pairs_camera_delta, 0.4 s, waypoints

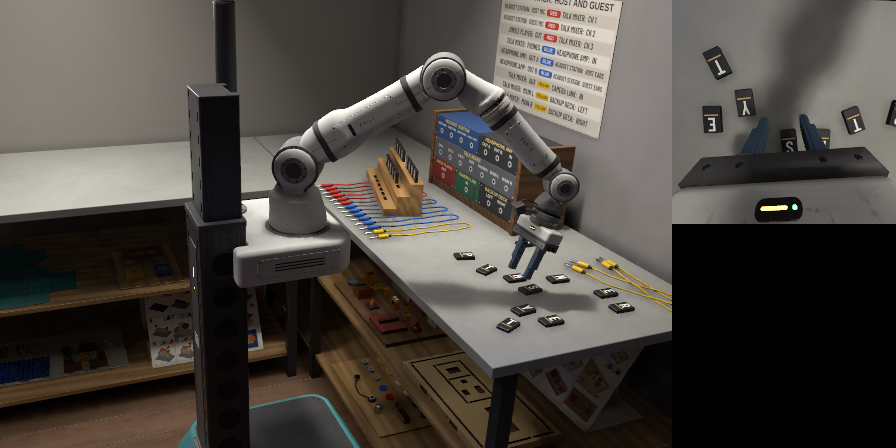R 445 109 1691, -35 90 28, -43 -41 80, 44. Base. Camera 796, 3 -93 -38

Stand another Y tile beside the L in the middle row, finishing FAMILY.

position x=+18 y=+48 z=-53 rotation rx=-7.3 ry=-4.1 rz=+5.0
